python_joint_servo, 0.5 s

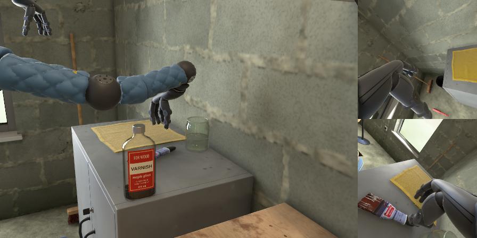R joints 49 67 -26 55 101 -90 -78, 469 -586 122, 1 0 -100, 54 84 1, 44, tips 17 17 124, 26 77 125, 6 77 125, -15 77 121. L joints 120 3 -78 79 -102 99 -106, 496 -58 422, 0 0 -100, -100 0 0, 96, tips 17 13 122, 29 -106 123, 6 -107 125, -18 -107 121. Torso joints 423. Camera -504 -958 448, 91 29 -29, 31 -95 2
right.servo_j([0.851, 1.167, -0.453, 0.967, 1.759, -1.571, -1.353])
right.gripper.move(0.044)
right.move_thumb(0.017, 0.017, 0.124)
right.move_index(0.026, 0.077, 0.125)
right.move_middle(0.006, 0.077, 0.125)
right.move_ring(-0.015, 0.077, 0.121)
left.servo_j([2.093, 0.048, -1.355, 1.378, -1.788, 1.736, -1.848])
left.gripper.move(0.096)
left.move_thumb(0.017, 0.013, 0.122)
left.move_index(0.029, -0.106, 0.123)
left.move_middle(0.006, -0.107, 0.125)
left.move_ring(-0.018, -0.107, 0.121)
torso.move(0.423)

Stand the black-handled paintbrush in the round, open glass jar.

right.servo_j([1.019, 1.031, -0.525, 0.646, 1.635, -1.661, -1.637])
right.move_thumb(0.017, 0.016, 0.124)
right.move_ring(-0.016, 0.077, 0.121)
left.servo_j([2.094, 0.047, -1.355, 1.379, -1.787, 1.737, -1.847])
